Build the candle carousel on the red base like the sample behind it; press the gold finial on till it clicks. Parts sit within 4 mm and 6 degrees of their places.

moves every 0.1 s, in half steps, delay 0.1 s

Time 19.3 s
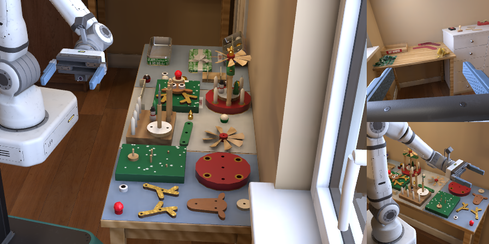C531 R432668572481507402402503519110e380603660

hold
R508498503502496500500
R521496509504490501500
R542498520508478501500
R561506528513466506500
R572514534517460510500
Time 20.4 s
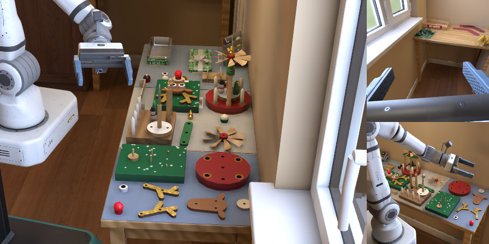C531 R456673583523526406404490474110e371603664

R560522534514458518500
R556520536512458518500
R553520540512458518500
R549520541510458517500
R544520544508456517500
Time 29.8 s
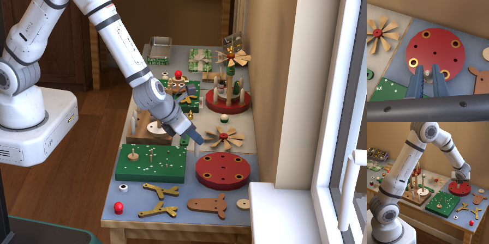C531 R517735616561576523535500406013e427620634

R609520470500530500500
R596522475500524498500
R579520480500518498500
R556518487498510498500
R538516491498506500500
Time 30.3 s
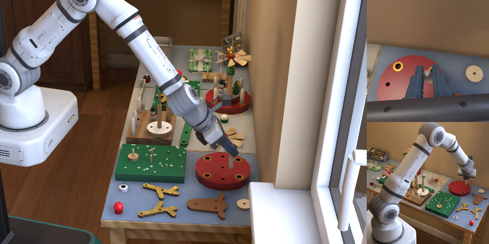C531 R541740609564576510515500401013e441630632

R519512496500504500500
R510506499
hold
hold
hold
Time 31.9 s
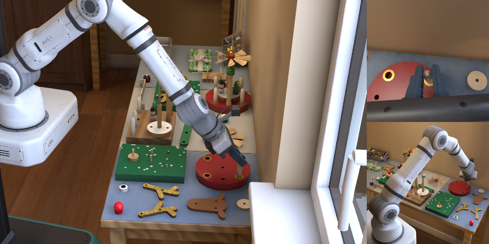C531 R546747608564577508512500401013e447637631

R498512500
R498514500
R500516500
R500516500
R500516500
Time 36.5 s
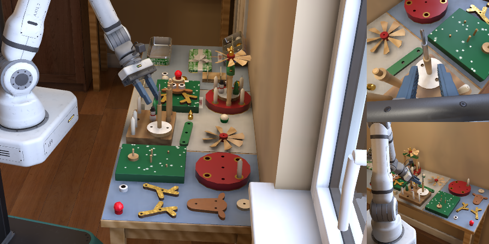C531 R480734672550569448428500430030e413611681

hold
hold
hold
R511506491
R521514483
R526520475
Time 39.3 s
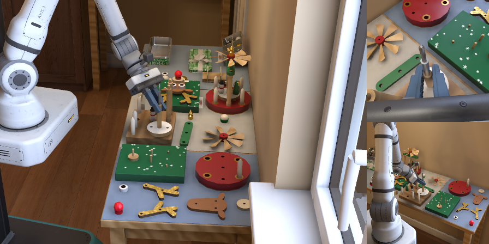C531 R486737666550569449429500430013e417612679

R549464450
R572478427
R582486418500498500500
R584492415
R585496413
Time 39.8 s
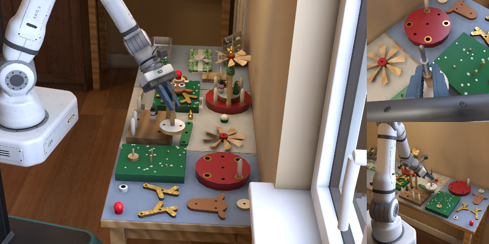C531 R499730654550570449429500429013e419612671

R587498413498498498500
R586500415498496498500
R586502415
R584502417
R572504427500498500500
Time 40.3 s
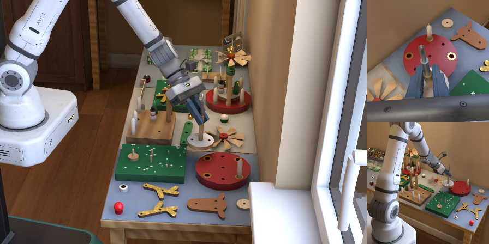C531 R520730632552569450431500428012e430618661

R558506443
R540508461
R526510475
R514508486
R507506493
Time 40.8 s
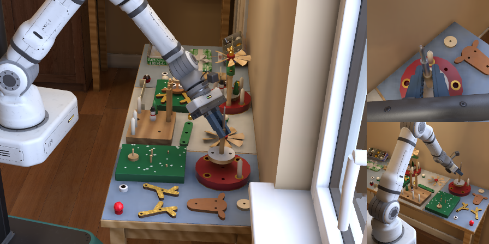C531 R533732618552570450431500427012e439624655

hold
hold
hold
R500502502
R502506500498500500500
R502510500
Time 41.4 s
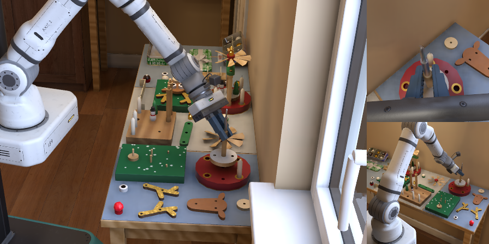C531 R534733618552569450431500427012e440624654

R502512500
R500512500
R500512500
R500512500
R500512500
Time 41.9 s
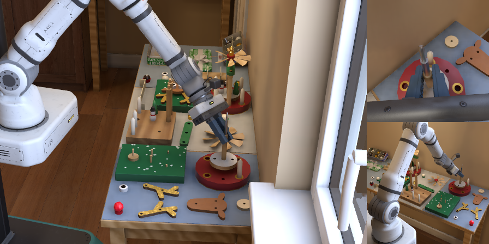C531 R534736618552569450431499427013e442626654

R500512500
R500510500
R500512500
R500510500
hold
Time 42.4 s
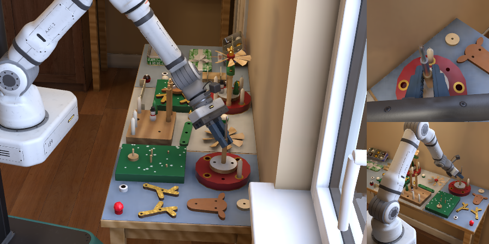C531 R535739618552569450431499427013e444628654

R500500500
hold
hold
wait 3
R500500500500500500535
hold
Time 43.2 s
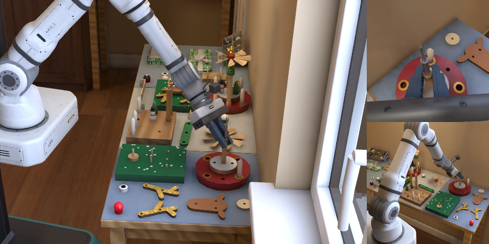C531 R535739618552569450431499427013e444628654

hold
hold
hold
hold
hold
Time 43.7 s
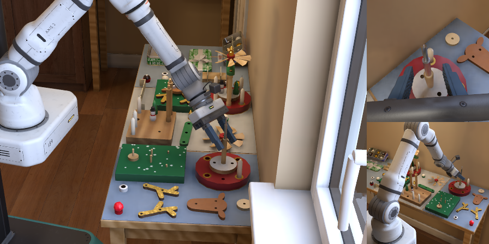C531 R535739618552569450431499427048e444628654

hold
hold
hold
hold
R488490511
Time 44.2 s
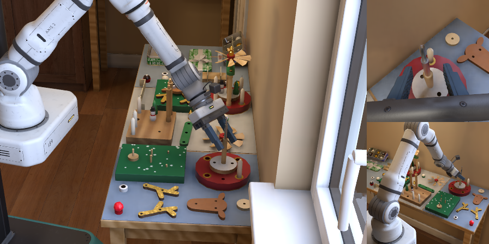C531 R535739618552569450431499427048e444628654

R475480523
R454470540
R440470552500500500482
R425480564
R416490569
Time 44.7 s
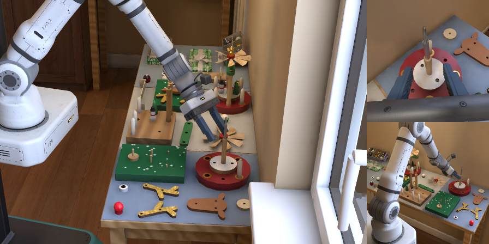C531 R527734625552569450431499427048e437622658

R412498571
R414500571502502500500
R413502573
R415504575
R417504578500502502500
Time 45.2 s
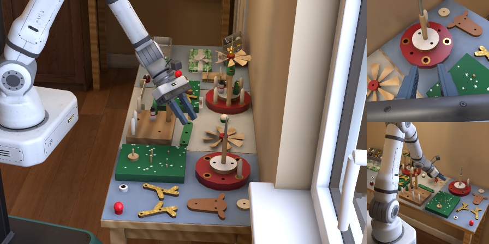C531 R504733644552569450431500428030e423613668

R421504580
R424504585
R427504589502502500500
R431504592
R435504594
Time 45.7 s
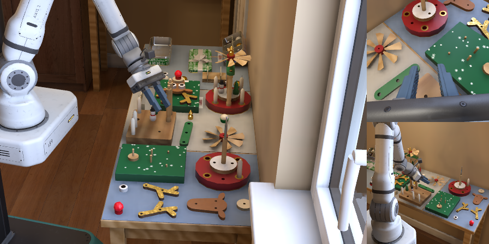C531 R484734665552569449430500429030e414611678

R438504597
R442506599502502502500
R446510602
R448516600502502500500
R456524587
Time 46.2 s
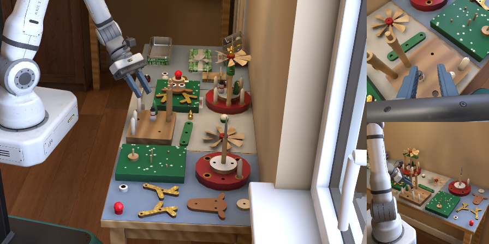C531 R470735689551569449429500429030e408612691

R469530566
R484532540
R495530520
R501522506
R502512500
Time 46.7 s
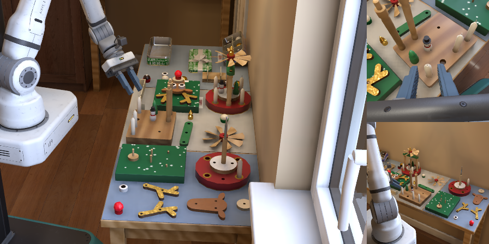C531 R464742701551569449429500430030e410617701

R502504500
hold
hold
hold
R507512491500502502500
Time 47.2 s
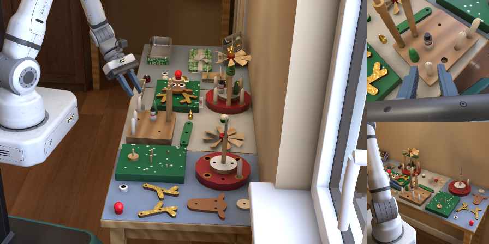C531 R465743701551569449429500430030e411617701

R512522484
R517530480
R517528482
R512522487
R509514491
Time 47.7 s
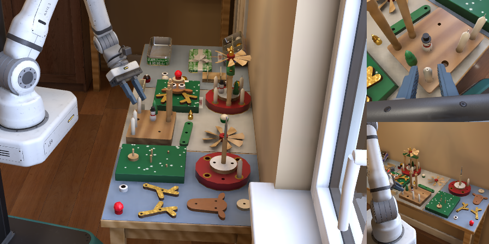C531 R468749697550570448428500430030e416620703

R505506495
hold
hold
R500500500500500500479
hold
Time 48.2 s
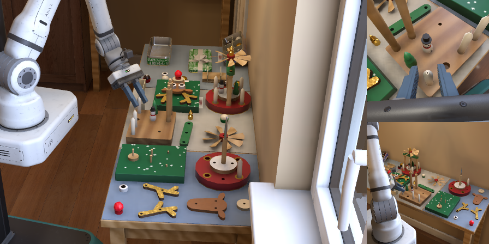C531 R469750696550570449428500430030e418621704

hold
hold
hold
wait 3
R500482500
R500462500
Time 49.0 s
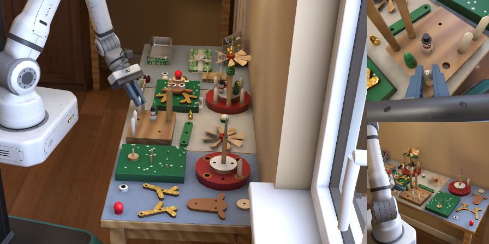C531 R469750696550570449428500430013e418621704

R503436496
R508418489500502500500
R520410472
R534416454500504500500
R549440436
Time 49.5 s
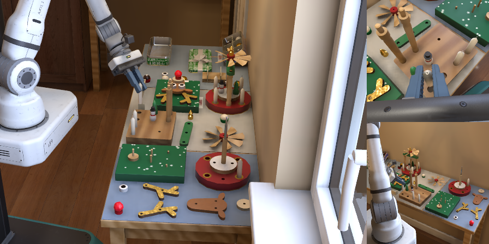C531 R471732693549570448428500431013e407611688

R561464422498504500500
R568490414
R570506413498504498500
R570516415500504498500
R572518417500504500500
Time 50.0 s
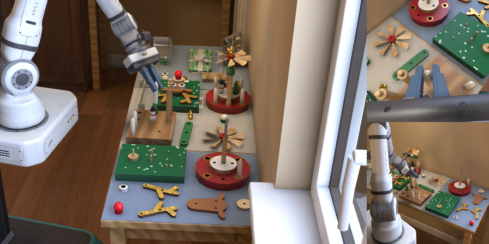C531 R485727675547570447426499433013e410610680

R576520419500504500500
R579522424498504500500
R580522428498504498500
R584522431500504498500
R586520433500504500500
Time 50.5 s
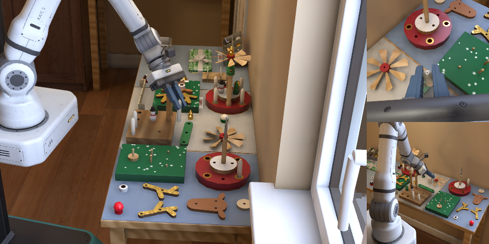C531 R506732654545570445423499436013e427616672

R589522437500504500500
R591522442
R594522444500502498500
R594522446500502500500
R592524448500504500500
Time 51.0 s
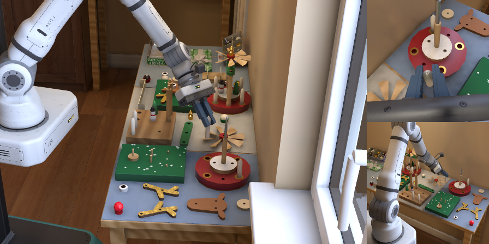C531 R526736639543570444421499438013e440624667

R583524455
R568524463
R548522476
R530520486
R517512492
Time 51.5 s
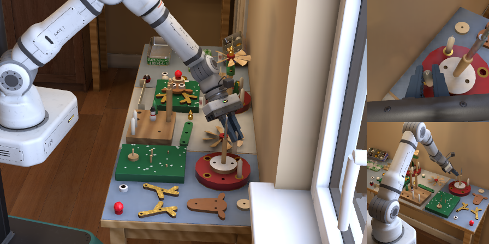C531 R544742628542570443420499440013e453636662

R508506497
R502502498
hold
hold
hold
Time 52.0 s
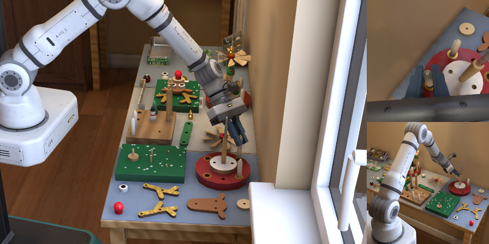C531 R546744627543570443420499440013e455638661

hold
R498504502500502500500
R498510502
R500512502
R500512500
R500512500
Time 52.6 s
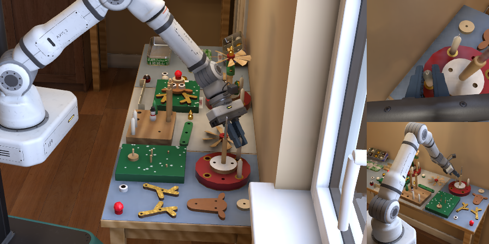C531 R546746627542570442420499441013e455639661

R500512500
R500512500
R500512500
R500514500
R500516500
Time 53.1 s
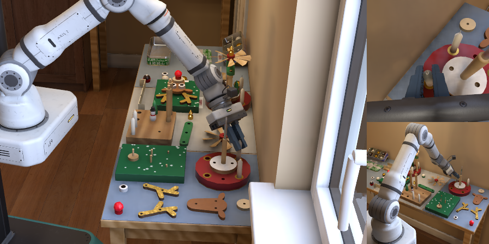C531 R546748627542570442420499441013e457640661

R500518500
R500518500
R500516500
R500516500500500500500
R500518500
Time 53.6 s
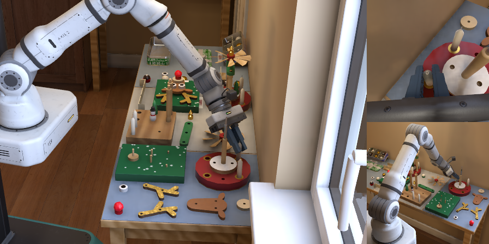C531 R546750627543569442420500441013e458642661

hold
hold
hold
hold
R500508500
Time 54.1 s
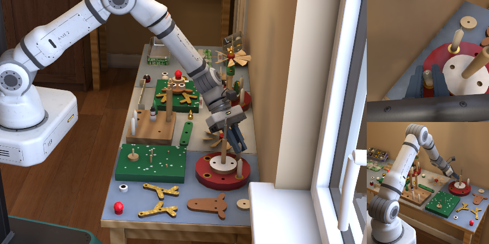C531 R546750627543569441419500441013e458642662

R500502500502498502517
R500500500
R500500500502500500500
hold
hold
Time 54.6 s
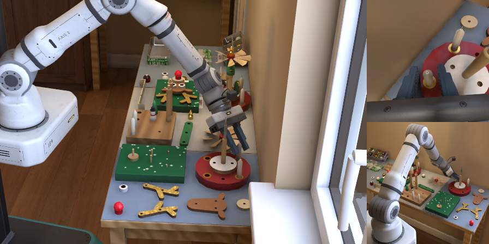C531 R546750627542570442420500440030e458642661

hold
hold
hold
hold
hold
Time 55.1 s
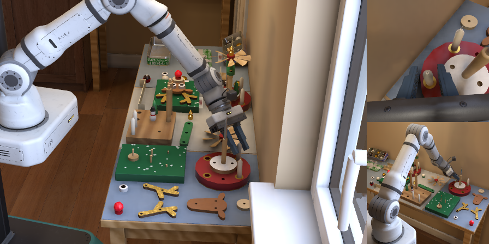C531 R546750627542570442420500440030e458642661

hold
hold
hold
hold
R493486509
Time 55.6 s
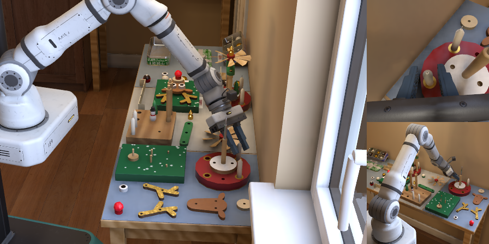C531 R546750627542570442420500440030e458642661

R483472520
R463456531
R445454535500500500503
R420462536
R403476531
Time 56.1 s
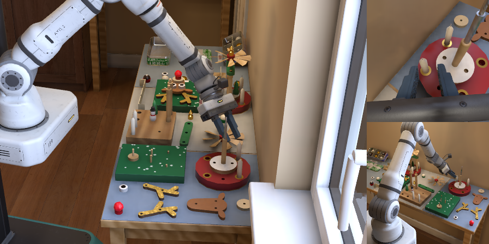C531 R538742633543570442420500440033e451634664

R393488528
R392492526500502500500
R389494527
R391494532
R394494540500502502500
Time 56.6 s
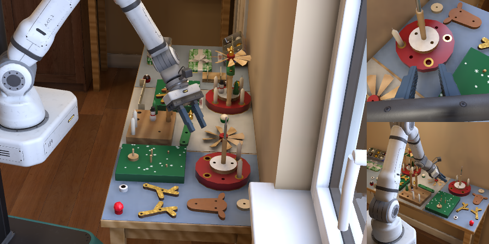C531 R509739642543570442420500441033e434620669

R400494549
R409494562500504500500
R415494573
R428496587
R439494595500502502500
